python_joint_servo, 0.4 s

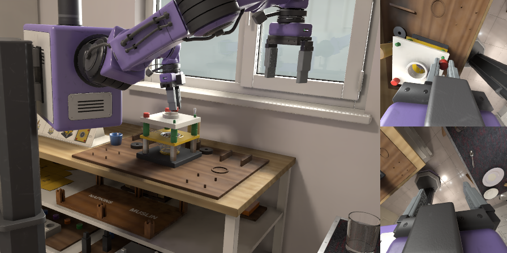R joints 162 65 35 99 -21 -124 66, 450 -400 419, 0 0 -100, 0 -100 0, 94. L joints 84 50 98 116 -60 -104 39, 459 127 242, 8 -14 -99, -86 -51 0, 23. Torso joints 819. Base. Camera -255 -1058 515, 54 81 -24, 84 -54 4
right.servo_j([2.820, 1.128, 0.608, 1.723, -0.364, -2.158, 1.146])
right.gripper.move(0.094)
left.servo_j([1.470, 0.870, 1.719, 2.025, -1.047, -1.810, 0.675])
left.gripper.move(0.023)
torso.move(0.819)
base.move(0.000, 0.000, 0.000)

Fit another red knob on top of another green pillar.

right.servo_j([2.819, 1.128, 0.609, 1.722, -0.364, -2.158, 1.145])
left.servo_j([1.420, 0.874, 1.697, 2.021, -1.125, -1.754, 0.630])
left.gripper.move(0.000)
